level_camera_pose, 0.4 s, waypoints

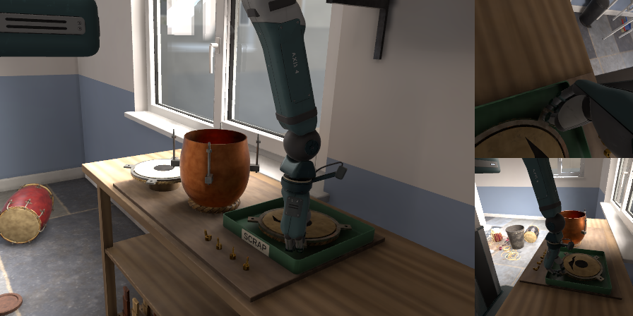R 155 444 819, 18 82 54, -32 57 -75, 1, tips 21 42 124, 25 63 127, 6 53 125. Camera 1274, 1 30 96, 100 -4 0
R539611455518582554468557425001t500500500i500500500m500500500

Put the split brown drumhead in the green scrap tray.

R539611455519582554467557425022t494485501i499502498m500513500
